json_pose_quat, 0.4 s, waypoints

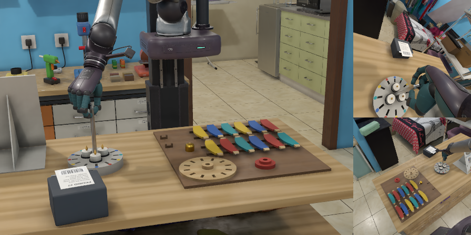R 618 -353 145, 0 0 -100, 82 -58 0, 6, tips 16 33 106, 21 62 108, 7 44 70, -10 41 63, -21 40 56. Base. Camera 1966 -396 561, -93 20 -30, 21 98 -3
{"arm": {"position": [0.618, -0.353, 0.145], "rotation": [0.002, -0.888, -0.460, 0.000], "gripper": 0.006, "thumb": [0.016, 0.033, 0.106], "index": [0.021, 0.062, 0.108], "middle": [0.007, 0.044, 0.070], "ring": [-0.010, 0.041, 0.063], "little": [-0.021, 0.040, 0.056]}, "base": [0.000, 0.000, 0.000]}

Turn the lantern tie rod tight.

{"arm": {"position": [0.618, -0.353, 0.146], "rotation": [0.002, -0.888, -0.460, 0.001], "gripper": 0.000, "thumb": [0.012, 0.042, 0.104], "index": [0.024, 0.051, 0.105]}}
